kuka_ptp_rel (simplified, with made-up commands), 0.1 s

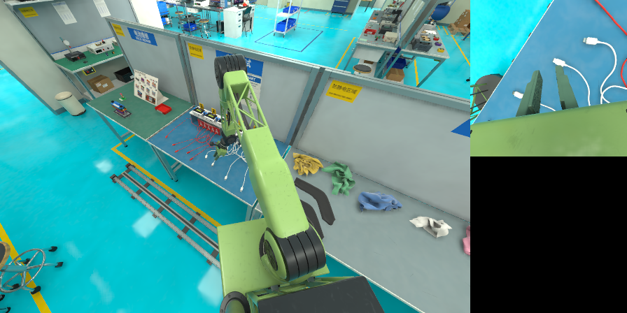R joints -7 67 109 -96 -30 8, 772 210 115, -6 49 -87, 99 12 0, 26. Torso joints 974. Base. Head -10 52. Camera 14 181 1088, 61 -11 -79, -17 -99 0

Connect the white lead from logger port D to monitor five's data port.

PTP_REL {A1 -0.07, A2 0.19, A3 0.43, A4 -5.37, A5 0.00, A6 -1.58}
